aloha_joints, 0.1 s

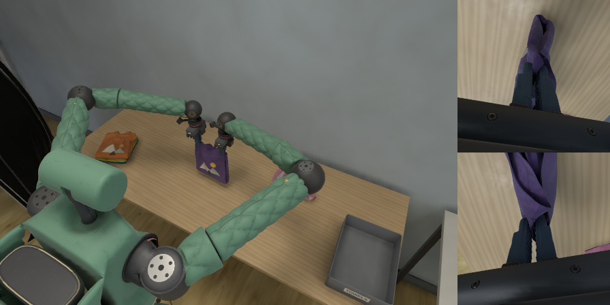R joints 103 31 -106 101 -78 74 -23, 778 -26 249, -1 11 -99, 100 -1 -1, 7. L joints 102 39 -105 103 101 -76 -29, 778 115 247, -1 -10 -99, 100 0 -1, 6. Torso joints 699. Base. Camera -180 -585 1332, 63 34 -70, 49 -87 1
[1.785, 0.683, -1.825, 1.801, 1.758, -1.330, -0.499, 0.06, 1.801, 0.539, -1.843, 1.754, -1.356, 1.285, -0.402, 0.07, 0.699, 0.000, 0.000, 0.000]

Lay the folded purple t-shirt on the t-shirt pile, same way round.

[1.813, 0.721, -1.804, 1.887, 1.763, -1.347, -0.447, 0.04, 1.832, 0.566, -1.826, 1.838, -1.351, 1.299, -0.346, 0.06, 0.699, 0.000, 0.000, 0.000]
